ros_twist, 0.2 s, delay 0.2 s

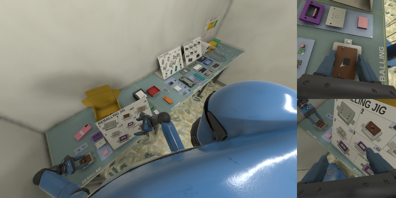R 357 -89 1067, 39 62 -68, 85 -53 0, 94. L 389 355 858, 13 -63 -76, -98 -20 0, 54. Base. Camera 95 -35 1732, 53 -28 -80, -47 -88 0

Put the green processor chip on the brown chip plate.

right_twist: {linear: {x: 0.000, y: 0.000, z: 0.000}, angular: {x: 0.00, y: 0.00, z: 0.00}}
right_gripper: {position: 0.094}
left_twist: {linear: {x: 0.002, y: 0.001, z: 0.018}, angular: {x: 0.00, y: 0.00, z: 0.00}}
left_gripper: {position: 0.069}
cmd_vel: {linear: {x: 0.000, y: 0.000}, angular: {z: 0.00}}
